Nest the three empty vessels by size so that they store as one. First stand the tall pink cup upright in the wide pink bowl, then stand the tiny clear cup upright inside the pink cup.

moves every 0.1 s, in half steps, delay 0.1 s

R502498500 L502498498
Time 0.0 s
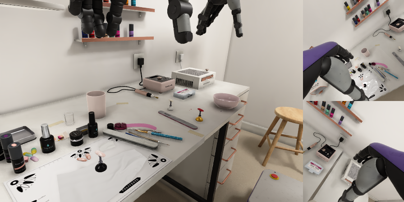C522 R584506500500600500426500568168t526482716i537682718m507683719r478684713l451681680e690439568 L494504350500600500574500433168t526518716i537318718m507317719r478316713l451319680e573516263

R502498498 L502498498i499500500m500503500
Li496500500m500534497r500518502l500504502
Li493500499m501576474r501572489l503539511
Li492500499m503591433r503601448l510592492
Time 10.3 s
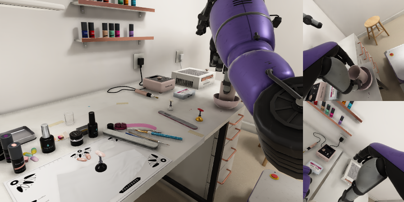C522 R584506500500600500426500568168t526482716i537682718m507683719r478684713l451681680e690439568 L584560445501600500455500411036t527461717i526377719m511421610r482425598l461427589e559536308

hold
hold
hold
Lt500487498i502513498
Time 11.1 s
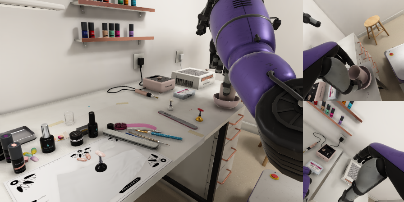C522 R584506500500600500426500568168t526482716i537682718m507683719r478684713l451681680e690439568 L584556445500600501455501411039t526463717i527375719m511421610r482425598l461427590e557534309

L482424490500498500500t500504500i500496500l501500500e473480535
L466448483500486500500t500510500i500489500m500502509r500504505l501503506
L449482477500472500500t500508500m500501510r500504511l500501506
L433502470502464500500m500500510r500501508l502504506
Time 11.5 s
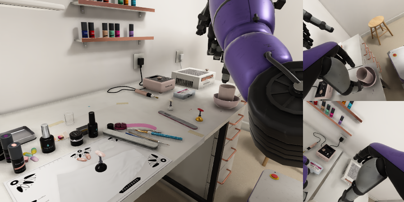C522 R584506500500600500426500568168t526482716i537682718m507683719r478684713l451681680e690439568 L576545442500600502465501406052t526472717i527365720m511423617r483429604l461429594e554529306

L419508464502462502500m500500510r500501505l502502507
L415510460502462502500m500501509r500500504l501501507e521488442
L415510460502462504500m500501506e521492449
L413510460502462506500m500501503r500500504l501500503e519492458
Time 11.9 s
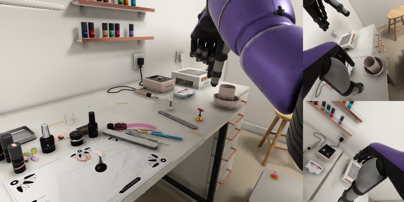C522 R584506500500600500426500568168t526482716i537682718m507683719r478684713l451681680e690439568 L558547435499600505493504400054t526474717i527363719m511424629r483429611l462431602e560525289

L415510460500462506500r500500504
L415512462500462506500
L415512462500464506500r500500502
L415510460500464506500
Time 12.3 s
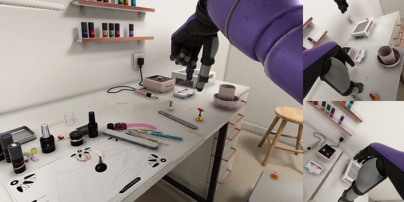C522 R584506500500600500426500568168t526482716i537682718m507683719r478684713l451681680e690439568 L539549427496600506521507403054t526474717i527363719m511424630r483429615l463431604e565522277

L415510460500462506500e512514500
L415510460500462506500e510522510
L415510462500462506500
L415510462500462506500
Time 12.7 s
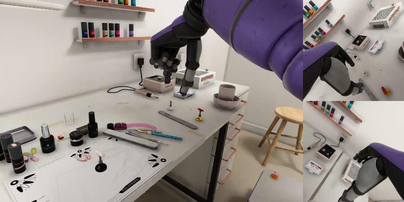C522 R584506500500600500426500568168t526482716i537682718m507683719r478684713l451681680e690439568 L520551419493599507548510413054t526474717i527363719m511424630r483429615l463431604e570524273

L415510462500462506500
L417510462500462506500
L415510462498460506500
L417510464498460506500
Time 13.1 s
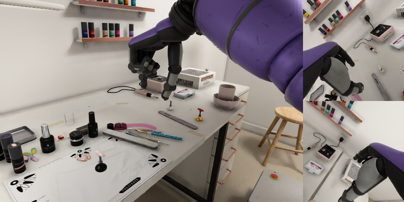C522 R584506500500600500426500568168t526482716i537682718m507683719r478684713l451681680e690439568 L501553411490599506571512431054t526474717i527363719m511424630r483429616l463431604e572527274

L417508464500462506500
L417508462500462506500
L415508462500462506500
L415510464502462506500
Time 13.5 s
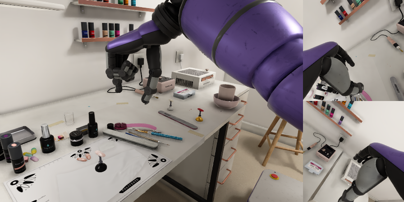C522 R584506500500600500426500568168t526482716i537682718m507683719r478684713l451681680e690439568 L482555404487599505588513454054t526474717i527363719m511424630r483429616l463431604e571531280

L415508464502462508500
L417508464500462508500
L417508464500462508500
L421506468500464506500
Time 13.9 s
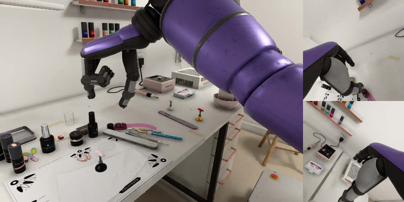C522 R584506500500600500426500568168t526482716i537682718m507683719r478684713l451681680e690439568 L462557396484599503597516481054t526474717i527363719m511424630r483429616l463431604e568536289

L431506470500468506500
L447504477500476506500
L466502485500484506500
L484500490498490506500
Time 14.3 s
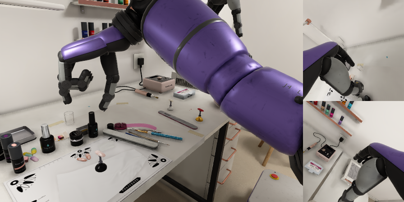C522 R584506500500600500426500568168t526482716i537682718m507683719r478684713l451681680e690439568 L450559391484599501599516500054t526474717i527363719m511424630r483429616l463431604e565537297

hold
L504502498
hold
hold
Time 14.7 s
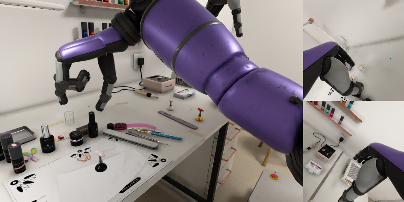C522 R584506500500600500426500568168t526482716i537682718m507683719r478684713l451681680e690439568 L449559391482598500598518501054t526474717i527363719m511424630r483429616l463431604e565538297

hold
Lt501488500i503493500m499501496r499500496l500500497
Lt499491501
Lt499491501i503493500m499501496r500500496l500500497
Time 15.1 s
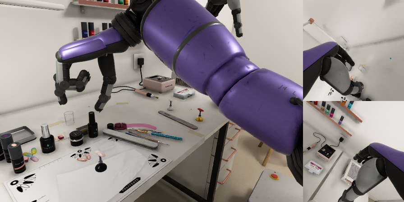C522 R584506500500600500426500568168t526482716i537682718m507683719r478684713l451681680e690439568 L449559391481598499598519501048t527465718i529358720m510425627r482429612l463431602e565538297

Lt500491501i503493500m499501496r500501497l501501498
Lt501489500i503493500m499501496r500501497l501501498
Lt501489500i503494500m500500496r500501497l501501498
Lt502488499i504497500m500500496r500501497l501501498
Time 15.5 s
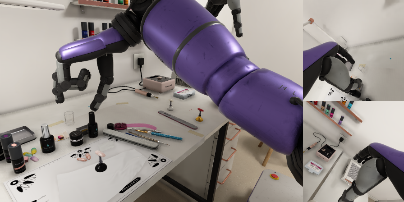C522 R584506500500600500426500568168t526482716i537682718m507683719r478684713l451681680e690439568 L449559391481598499598519501039t527453718i533349720m509426622r482431609l463432599e565538297

Lt502488499m500500496r500501497l501501498
Lt502488499i502499500m500501497r500501497l501501498
Lt502489499m500501497r500501497l501501498
Lt502489498m500502497r500501497
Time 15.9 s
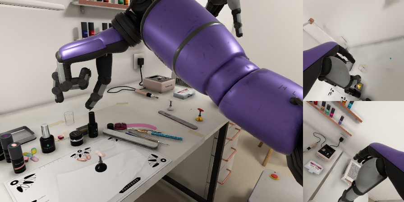C522 R584506500500600500426500568168t526482716i537682718m507683719r478684713l451681680e690439568 L449559391482598499598518501025t530438717i536348720m509427617r483433606l463434596e565538297

Lt502489498m500502497r500501497
L500500498t501496499m500501499r500500499
L490512504t501498500m500501499r500500499
L482526510t501498500
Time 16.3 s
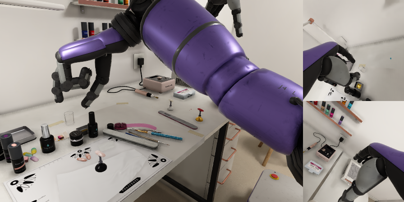C522 R584506500500600500426500568168t526482716i537682718m507683719r478684713l451681680e690439568 L448560391482598499598518501015t532429716i536348720m509428614r483433604l463434595e565538298

L482536510502502502500
L488536506t500496499m500500499
L494532502t500496499
L500528500t500496499
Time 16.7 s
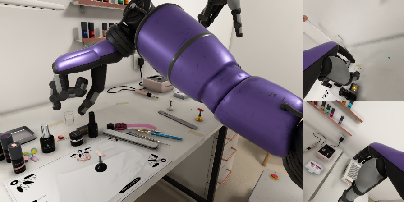C522 R584506500500600500426500568168t526482716i537682718m507683719r478684713l451681680e690439568 L445568393482598500598518500011t532425715i536348720m509429613r483433604l463434595e566540300

L502528498500500502500t500497499m500501499
L502526498
L502514498
Lt500499500
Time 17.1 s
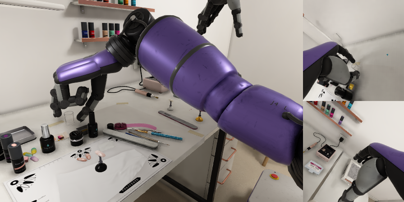C522 R584506500500600500426500568168t526482716i537682718m507683719r478684713l451681680e690439568 L445573393481598500598519500008t532422714i536348720m509430612r483433604l463434595e568542300

hold
hold
Lt501495498i501503500
hold
Lt501495498i500503500
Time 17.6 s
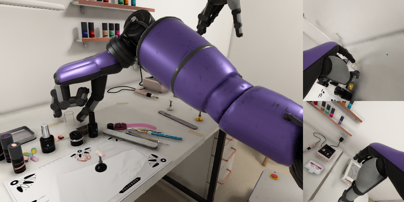C522 R584506500500600500426500568168t526482716i537682718m507683719r478684713l451681680e690439568 L445573393481598500598519500003t533419713i537349720m509430612r483433604l463434595e568542300

Lt501495498i500503500
Lt501495498i500503500
Lt501495498i500503500
Lt501495498i500503500
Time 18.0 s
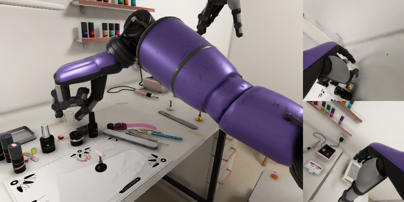C522 R584506500500600500426500568168t526482716i537682718m507683719r478684713l451681680e690439568 L445573393481598500598519500000t534413711i537353720m509430612r483433604l463434595e568542300

Lt501495498i500503500
Lt501495498
Lt501495498
Lt501495498
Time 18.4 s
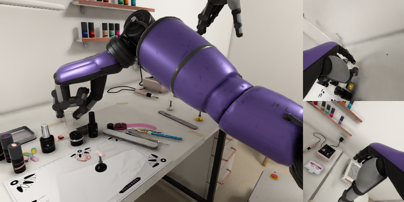C522 R584506500500600500426500568168t526482716i537682718m507683719r478684713l451681680e690439568 L445573393481598500598519500000t535407708i537356720m509430612r483433604l463434595e568542300

Lt501495498i500501500
L502494498i499502500
L502474498e482490518
L506452498e474484519
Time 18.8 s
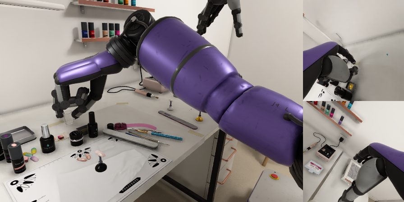C522 R584506500500600500426500568168t526482716i537682718m507683719r478684713l451681680e690439568 L445573393481598500598519500000t536404707i536355720m509430612r483433604l463434595e568541299

L520432500e474484519
L538426499e478486517
L554424505
L566432510498502498500
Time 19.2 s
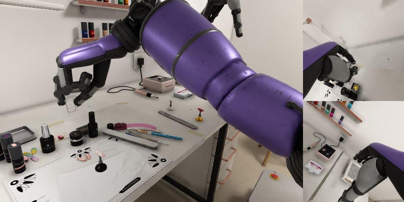C522 R584506500500600500426500568168t526482716i537682718m507683719r478684713l451681680e690439568 L450558393480598501598520501000t536404707i536355720m509430612r483433604l463434595e566538297

L564452518498516498500
L557472527498530496500
L557484533500536496500
L561484541502538498500
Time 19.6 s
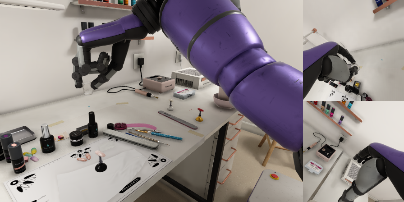C522 R584506500500600500426500568168t526482716i537682718m507683719r478684713l451681680e690439568 L464549399479598503597521486000t536404707i536355720m509430612r483433604l463434595e567536292

L565482544502538498500e500490486
L567482544502538498500e496488488
L565482542504538500500
L565484542504538498500
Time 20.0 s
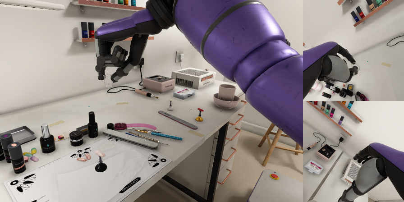C522 R584506500500600500426500568168t526482716i537682718m507683719r478684713l451681680e690439568 L478545409480598508589522459000t536404707i536355720m509430612r483433604l463434595e569533285

L567484542504538498500
L569486540504538500500
L569488536504538500500
L569490532504538498500
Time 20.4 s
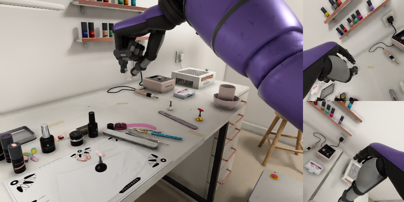C522 R584506500500600500426500568168t526482716i537682718m507683719r478684713l451681680e690439568 L492542419481597514573523436000t536404707i536355720m509430612r483433604l463434595e569530281

L571492530504538498500
L573494528506538498500
L575496524506538498500
L577498522506538498500
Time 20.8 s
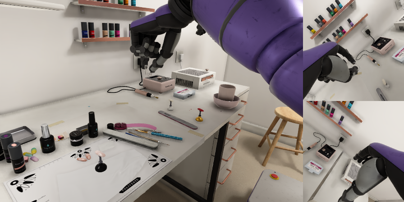C522 R584506500500600500426500568168t526482716i537682718m507683719r478684713l451681680e690439568 L508540426486597520551524418000t536404707i536355720m509430612r483433604l463434595e570526276

L578500520506538498500
L578504518506538496500
L580506514506538496500
L582508510506538496500e500510510
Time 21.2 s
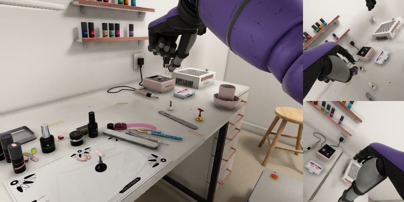C522 R584506500500600500426500568168t526482716i537682718m507683719r478684713l451681680e690439568 L525541432492597525525526407000t536404707i536355720m509430612r483433604l463434595e570524273

L584510508506538496500e500516514
L586512508506538496500e496516518
L586514506506538496500e495516522
L586514504504538496500e493518528
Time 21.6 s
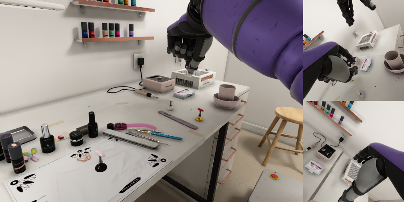C522 R584506500500600500426500568168t526482716i537682718m507683719r478684713l451681680e690439568 L544543434499596529498529404000t536404707i536355720m509430612r483433604l463434595e572525272

L586514504504538496500
L586514504504536494500
L580514504502534494500
L570510504502532496500
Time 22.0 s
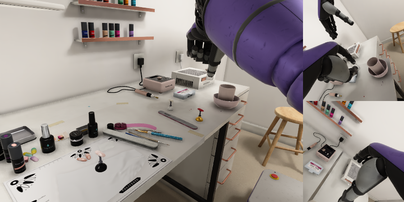C522 R584506500500600500426500568168t526482716i537682718m507683719r478684713l451681680e690439568 L563547435508595530472531409000t536404707i536355720m509430612r483433604l463434595e572528275

L554508503504524496500
L538504501504516496500
L520502498502510496500
hold
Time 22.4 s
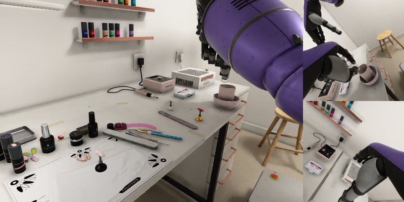C522 R584506500500600500426500568168t526482716i537682718m507683719r478684713l451681680e690439568 L574548436514594530457533416000t536404707i536355720m509430612r483433604l463434595e571530278

L502500500
hold
hold
hold
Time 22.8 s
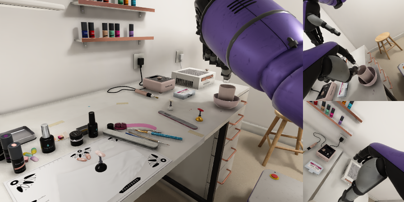C522 R584506500500600500426500568168t526482716i537682718m507683719r478684713l451681680e690439568 L574548437515594530457534416000t536404707i536355720m509430612r483433604l463434595e571531279

L506512490500498500500
L512526486
L510532486
L504528490
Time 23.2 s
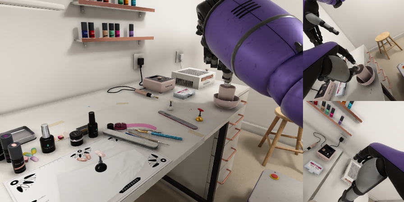C522 R584506500500600500426500568168t526482716i537682718m507683719r478684713l451681680e690439568 L576553435515594530458534416000t536404707i536355720m509430612r483433604l463434595e575531275

L498520492498500500500
L496512490
L498510490
L500512494
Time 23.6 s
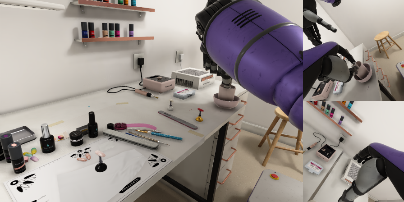C522 R584506500500600500426500568168t526482716i537682718m507683719r478684713l451681680e690439568 L575557433515594530458534416000t536404707i536355720m509430612r483433604l463434595e577532274

L502516498
L502518498
L502518498
L502520496i500502500
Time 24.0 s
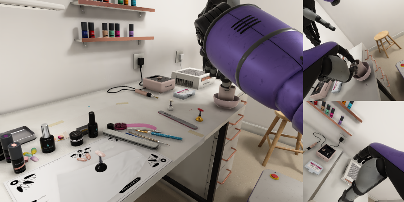C522 R584506500500600500426500568168t526482716i537682718m507683719r478684713l451681680e690439568 L575560433515594530458534416000t537401705i536353720m509430612r483433604l463434595e578533274

L502522498496500502500t500502501
hold
R502500500 L502498498500500500500t500504503
L502498498
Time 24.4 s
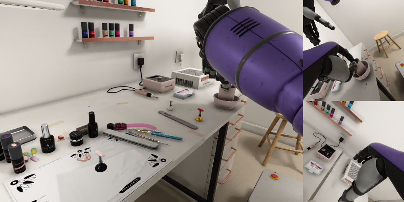C522 R584507500500600500426500568168t526482716i537682718m507683719r478684713l451681680e690439568 L575560433516594531458534416000t537399705i536351720m509430612r483433604l463434595e578533273

Lt500499500i500503500
R502496498 Lt500498499
hold
hold
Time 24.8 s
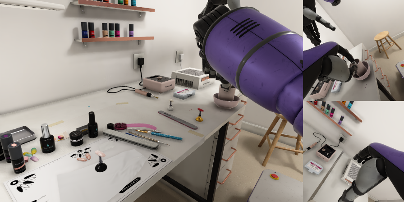C522 R584506500500600500426500568168t526482716i537682718m507683719r478684713l451681680e690439568 L575560433516594530458534416000t537400705i536351720m509430612r483433604l463434595e578533273

L502510498496500502500
L502518500494500504500i500502500
L504522500492500504500i500503500
L504524500492500504500
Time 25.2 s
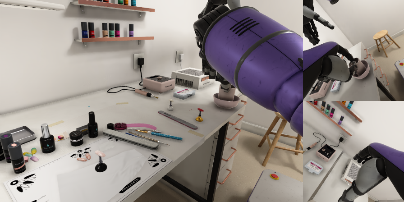C522 R584506500500600500426500568168t526482716i537682718m507683719r478684713l451681680e690439568 L575563433515595527457531415000t537400705i536349719m509430612r483433604l463434595e577532275

L502518500494500506500
L504516498494500506500
L504516498494498506500i500503500
L502514498496498504500
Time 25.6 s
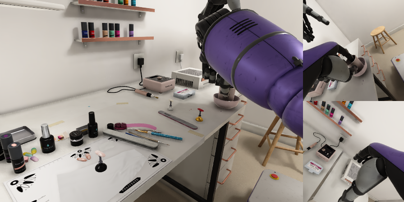C522 R584506501500600500426500568168t526482716i537682718m507683719r478684713l451681680e690439568 L575567433511597522456524414000t537400705i536349719m509430612r483433604l463434595e575532276

L502508498498500502500
hold
hold
Lt499500500i500497500
hold
